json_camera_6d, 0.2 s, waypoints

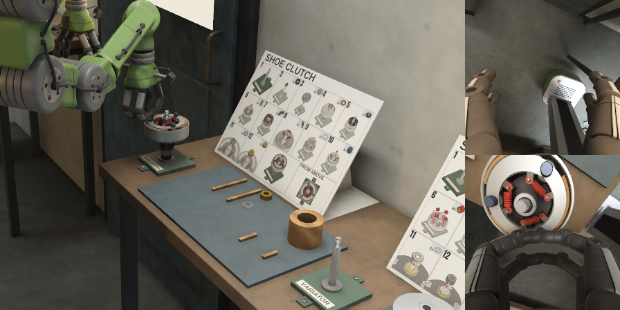R -222 -91 1657, -3 89 45, -43 39 -81, 0, tips 19 -5 127, 18 6 127, -18 5 130, -18 -7 130. L -436 -267 1883, -6 90 43, 82 29 -50, 126, tips 18 74 147, 18 -74 147, -18 -74 147, -18 74 147. Base. Camera 762, 5 -90 -43
{"right": {"position": [-0.222, -0.091, 1.657], "rotation": [0.903, 0.220, -0.369, -0.428, 0.394, -0.814], "gripper": 0.000, "thumb": [0.019, -0.005, 0.127], "index": [0.018, 0.006, 0.127], "middle": [-0.018, 0.005, 0.130], "ring": [-0.018, -0.007, 0.130]}, "left": {"position": [-0.436, -0.267, 1.883], "rotation": [0.575, -0.325, 0.750, 0.816, 0.291, -0.500], "gripper": 0.126, "thumb": [0.018, 0.074, 0.147], "index": [0.018, -0.074, 0.147], "middle": [-0.018, -0.074, 0.147], "ring": [-0.018, 0.074, 0.147]}, "base": [0.000, 0.000, 0.000]}

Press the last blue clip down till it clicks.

{"right": {"position": [-0.223, -0.072, 1.662], "rotation": [0.904, 0.232, -0.360, -0.425, 0.374, -0.825], "gripper": 0.000, "thumb": [0.019, 0.004, 0.124], "index": [0.018, -0.010, 0.120], "middle": [-0.018, -0.011, 0.120], "ring": [-0.018, 0.008, 0.120]}, "left": {"position": [-0.435, -0.267, 1.884], "rotation": [0.575, -0.323, 0.752, 0.816, 0.292, -0.499], "gripper": 0.126, "thumb": [0.018, 0.074, 0.147], "index": [0.018, -0.074, 0.147], "middle": [-0.018, -0.074, 0.147], "ring": [-0.018, 0.074, 0.147]}, "base": [0.000, 0.000, 0.000]}
